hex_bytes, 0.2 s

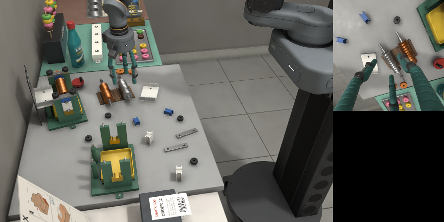R -162 729 1085, 2 100 4, -86 3 -50, 71. Base. Camera 821, 0 64 77, 100 0 0

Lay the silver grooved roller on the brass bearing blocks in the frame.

7547A587F7D6849984715800800800
